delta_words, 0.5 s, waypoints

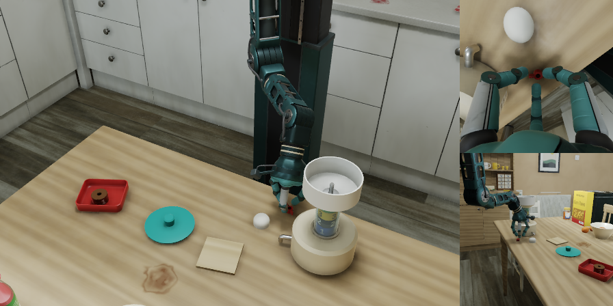R 143 967 984, 0 100 0, 32 0 95, 28, tips 0 -25 152, 18 11 151, -18 10 151. Camera 1009, -1 63 78, 100 1 0

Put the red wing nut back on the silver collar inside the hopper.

R right 9 down 11 away 5 ccw 2 open 7t500499501i504502502m496502502
